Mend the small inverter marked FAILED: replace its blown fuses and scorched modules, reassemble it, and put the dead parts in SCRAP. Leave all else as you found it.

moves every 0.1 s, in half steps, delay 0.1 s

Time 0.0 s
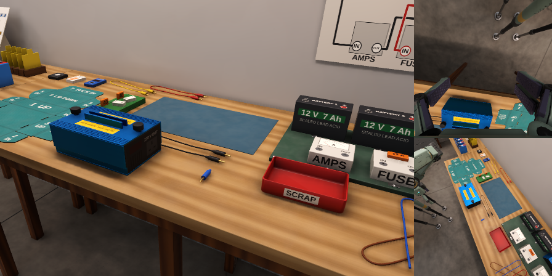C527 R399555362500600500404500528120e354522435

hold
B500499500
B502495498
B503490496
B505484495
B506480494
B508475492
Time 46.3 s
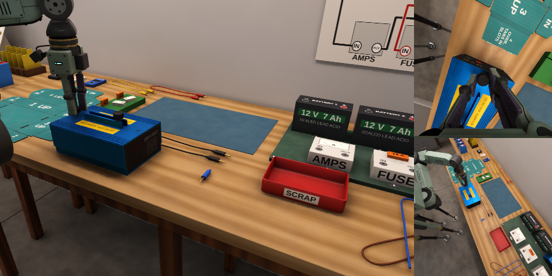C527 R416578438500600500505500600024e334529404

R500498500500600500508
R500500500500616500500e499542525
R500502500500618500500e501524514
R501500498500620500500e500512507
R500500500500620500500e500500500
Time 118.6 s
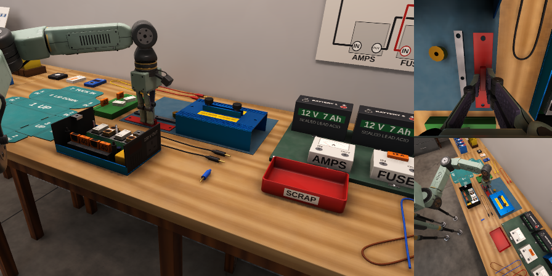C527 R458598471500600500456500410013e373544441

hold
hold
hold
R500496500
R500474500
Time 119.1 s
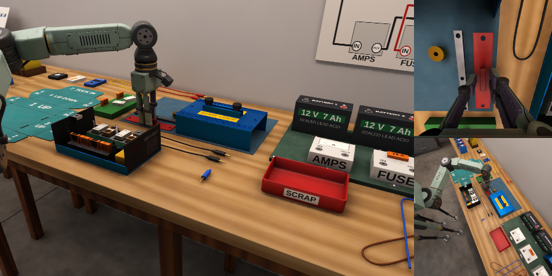C527 R458598471500600500456500410026e373544441

R498446499
R492424486
R484420469
R469442439
R456472415
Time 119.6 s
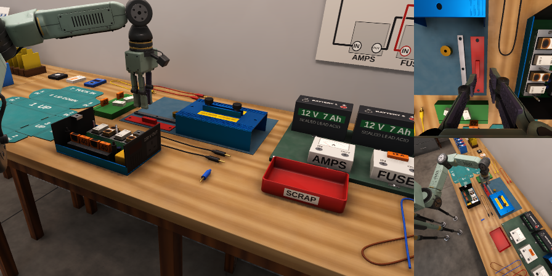C527 R454581464500600500456500410026e369536437

R449492403
R447500399
R447502399
R448500400
R448502400
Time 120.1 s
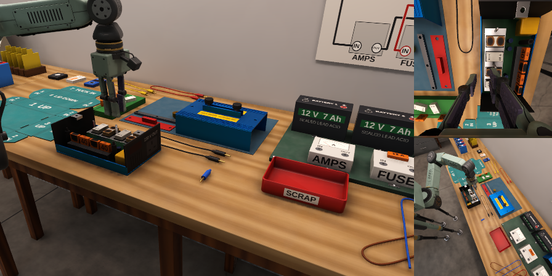C527 R439579438500600501456501410026e351534425

R450502406
R462502428
R474502447
R487502471
hold
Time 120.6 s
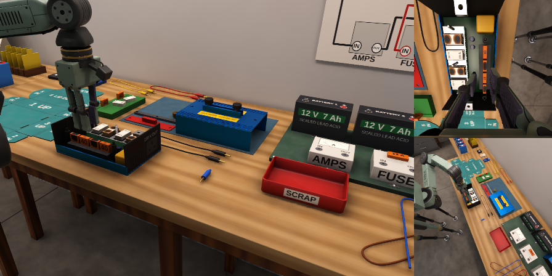C527 R430580421500600501456501410026e341535417

R500500500
hold
R503502499
R514514492
R523528489
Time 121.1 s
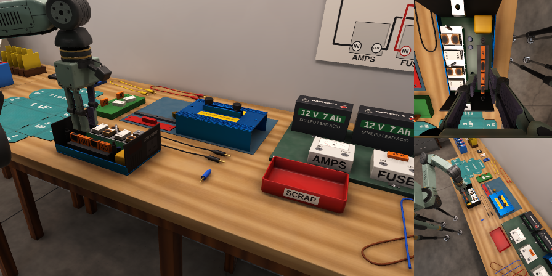C527 R431581420500600500456500410026e342535418

R519536493
R509540496
R501532498
R500520500
R500512500
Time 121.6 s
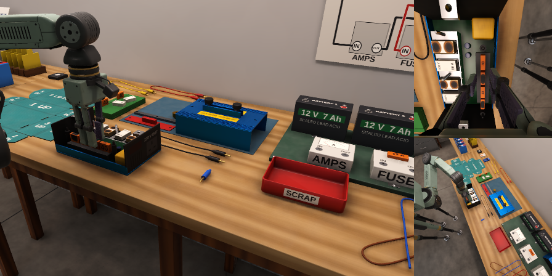C527 R434589418500600500456500410026e344537421

hold
hold
R500498500500500500474
hold
hold
hold
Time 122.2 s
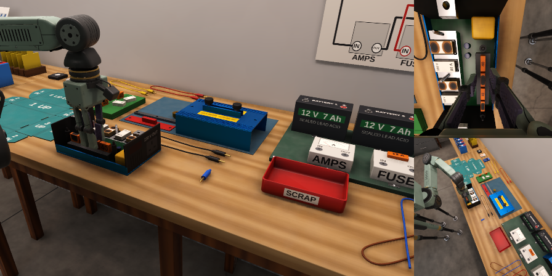C527 R434590418500600500456500410020e344538421

hold
hold
hold
hold
hold
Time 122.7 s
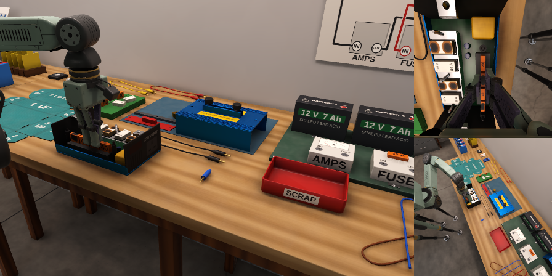C527 R434590418500600500456500410008e344538421

hold
R500498500503500507500
R503496499504500512500
R497496501499500497500
R493496503493500481500
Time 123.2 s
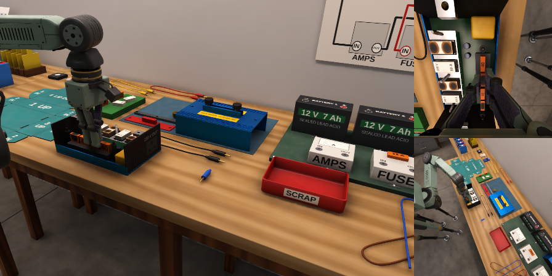C527 R434590418496600501455499410008e345536421

R497494501499500494500
R504494498507500519500
R500494500501500506500
R493494503493500484500
R497494501499500494500
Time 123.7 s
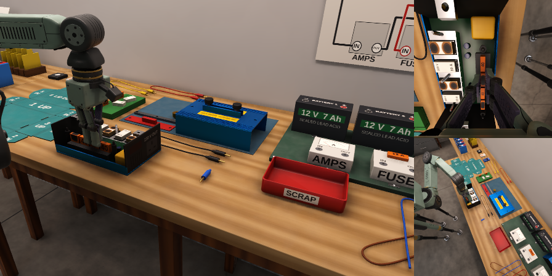C527 R434589418501600499456500410008e342540420

R504494498508500517500
R500494500503500507500
R495494504492500486500
R499492502498500496500
R504494498508500517500
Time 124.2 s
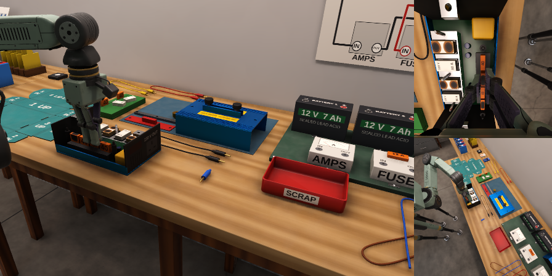C527 R433589419504600497456499410008e342539420

R501494498503500507500
R494494501493500484500
R496492502496500488500
R501492498503500507500
hold
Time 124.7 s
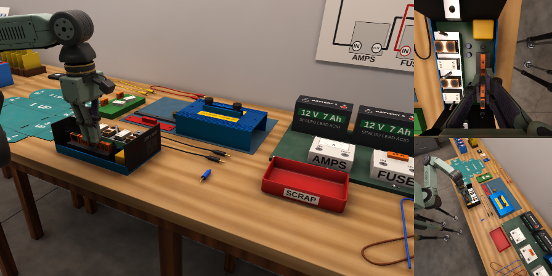C527 R433587419503600498456500410008e343538420

hold
R499500502
hold
R502496501
R500478500
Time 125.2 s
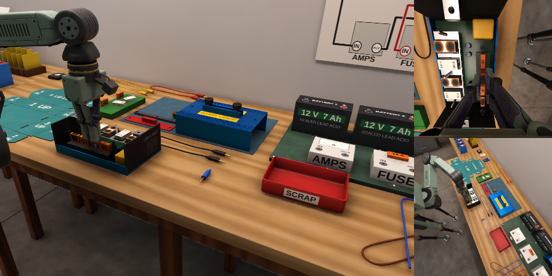C527 R433587419500600500456500410008e344537420

R501452498
R503422499e512458488
R514406497
R553426486
R596456477e601448550
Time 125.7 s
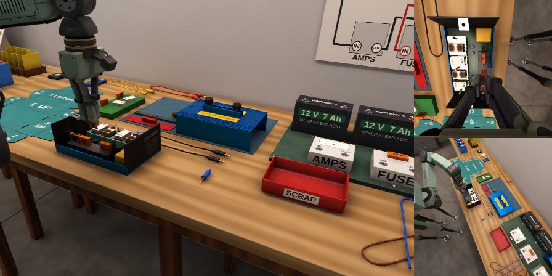C527 R435571418500600500456500410008e346529419

R620482473e627476576
R624496470e640502579
R622500469e645516570
R622502469e643506546
R627502470501498498500e644508532
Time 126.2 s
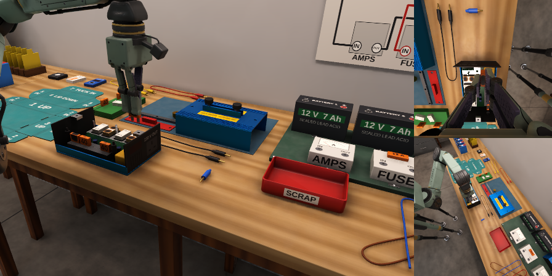C527 R468565410499600499456499410008e388523437

R628502468e640502516
R624502470e628494498
R624500470e632512494
R622502469e628522487
R627504470
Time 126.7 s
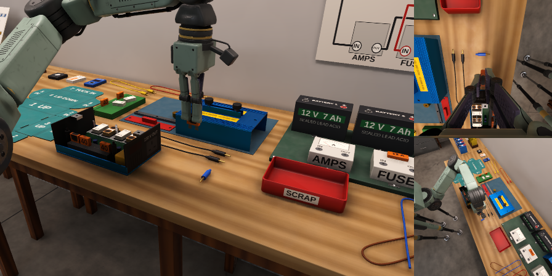C527 R501565401499600500457499410008e425525436

R627502470
R625502469
R623502472
R623502472
R625504471
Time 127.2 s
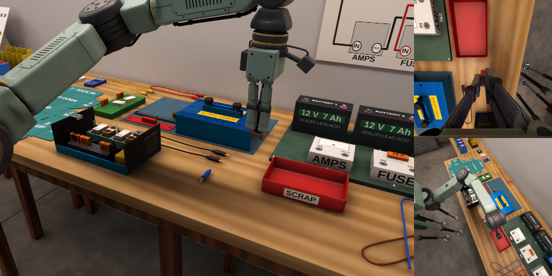C527 R535565392499600500457499410008e456526420

R625508471
R618524472
R605546475
R576568483
R539574494
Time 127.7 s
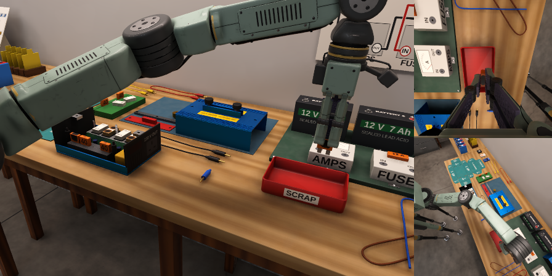C527 R566572383499600499457499410008e480534395

R514548499
hold
hold
hold
hold
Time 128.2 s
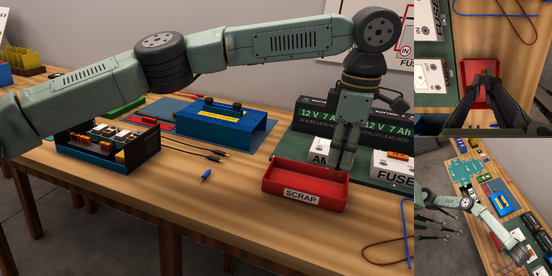C527 R569580383500600500457500410008e481537395

hold
R501502503
hold
hold
hold
R501518506500496500500
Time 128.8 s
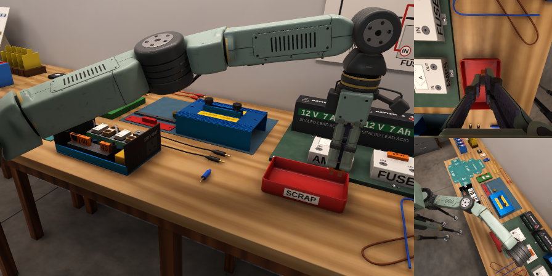C527 R569580383500600500457500410008e481537395

R503536511500492500500
R504546509
R502546501
R498538499
R499528502
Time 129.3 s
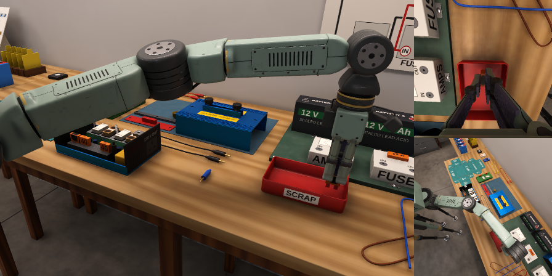C527 R569591384500600500460500408008e481542399

R500514500
hold
hold
R500500500
R500500500500500500518
hold
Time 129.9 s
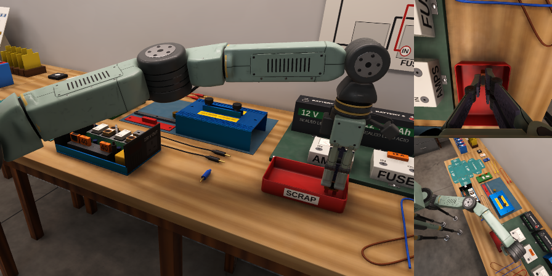C527 R569593384500600500460500408008e481543399

R500500500
hold
hold
hold
R500494500
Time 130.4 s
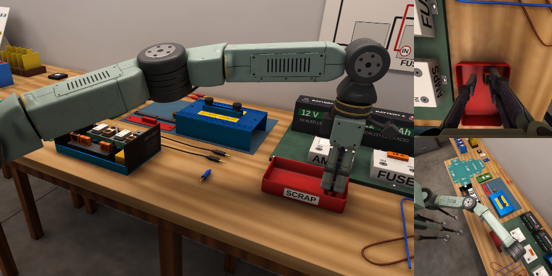C527 R569593385500600500460500408026e481543399

R500468500500498500500
R497438501500496500500
R485412509500486500500
R466404524500476500500
R436434547500470500500e441450562
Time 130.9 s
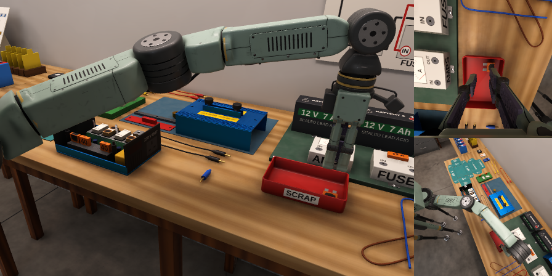C527 R566575387500600500470500405026e478535399

R411470565500470500500
R396492574499472502500
R394498573497472501500
R398502571497474501497
R393502575499474502500
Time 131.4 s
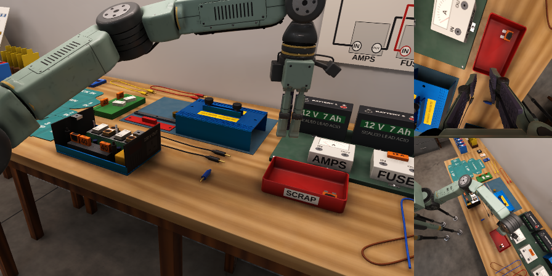C527 R539571406501600500496500400024e452527425

R395502572499474502500e397496557
R397502573499474502500e401514554
R396502574498474503500e399516546
R397502573499474502500e397504533
R395502572499474502500e392500523
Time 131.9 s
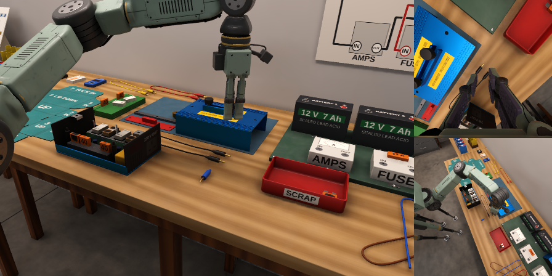C527 R511571427501600500521500402023e423527438

R393502575499472502500e395502515
R397500573499474502500
R398500571501474503500
R397500573501474503500
R397502573499474502500
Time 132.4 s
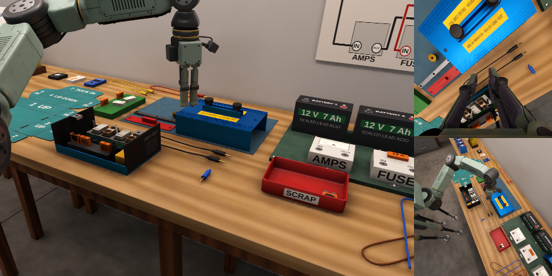C527 R486571445500600500542500409023e399528441

R394502573499474502500
R397500573500474500500
R397500573500474500500
R396500574501472503497
R398500571501474503497
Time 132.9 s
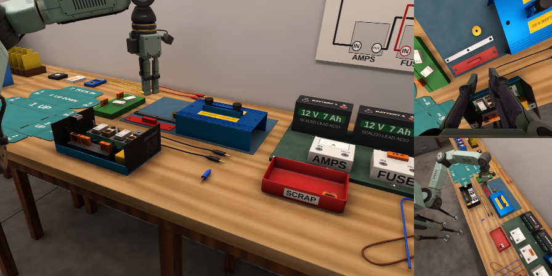C527 R454571468500600499566499425023e372530436

R398500571502474501500
R394502573500474500500
R399504572500474500500
R399512572502472501500
R405524566502472501500
